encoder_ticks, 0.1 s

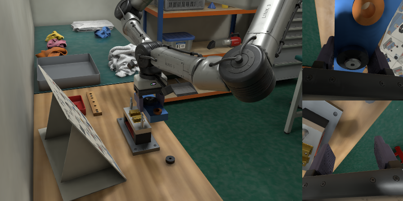R joints 37 38 -93 116 35 -79 -40, 270 -127 122, 0 0 -100, -82 -57 0, 75. L joints 46 29 -85 109 48 -87 -17, 367 71 184, 0 0 -100, 99 -12 0, 58. Torso joints 576. Base. Camera 746 820 633, -40 -79 -46, -89 45 2
2465,2477,989,3373,2451,1145,1598,75,2570,2372,1079,3288,2596,1060,1853,58,576,0,0,2048

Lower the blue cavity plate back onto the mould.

2496,2545,930,3361,2451,1237,1435,75,2578,2287,1079,3244,2596,1030,1881,45,577,0,0,2048
